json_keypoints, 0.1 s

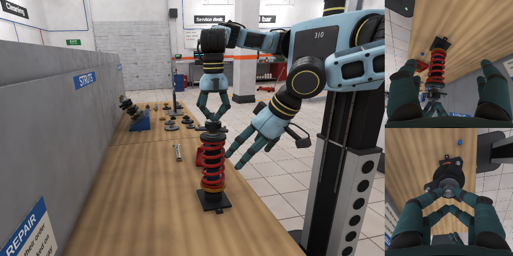R 489 54 1081, 0 0 -100, -99 17 0, 13, tips 18 -15 130, 19 14 130, -19 6 127, -19 -4 127. L 447 220 1030, 26 -45 -86, 86 50 0, 112, tips 19 66 131, 19 -66 131, -19 -66 131, -19 66 131. Base. Camera 696 687 1264, -20 -93 -31, -97 22 -3
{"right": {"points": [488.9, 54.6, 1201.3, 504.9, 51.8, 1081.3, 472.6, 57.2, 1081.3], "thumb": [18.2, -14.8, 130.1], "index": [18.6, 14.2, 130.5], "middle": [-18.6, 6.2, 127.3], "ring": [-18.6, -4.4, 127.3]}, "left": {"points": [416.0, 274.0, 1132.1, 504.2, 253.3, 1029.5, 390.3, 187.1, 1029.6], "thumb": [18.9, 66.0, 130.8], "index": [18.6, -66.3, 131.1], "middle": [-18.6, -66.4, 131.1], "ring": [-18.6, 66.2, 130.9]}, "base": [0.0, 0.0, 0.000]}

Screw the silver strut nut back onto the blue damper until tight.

{"right": {"points": [499.4, 49.5, 1201.6, 506.2, 42.4, 1081.6, 491.9, 56.4, 1081.7], "thumb": [18.4, 1.8, 122.9], "index": [18.6, -10.9, 118.0], "middle": [-18.6, -8.3, 119.3], "ring": [-18.6, 10.1, 118.7]}, "left": {"points": [415.9, 273.7, 1132.2, 504.1, 253.0, 1029.6, 390.2, 186.7, 1029.6], "thumb": [19.0, 65.8, 130.9], "index": [18.6, -66.5, 130.6], "middle": [-18.6, -66.5, 130.6], "ring": [-18.6, 67.0, 130.3]}}
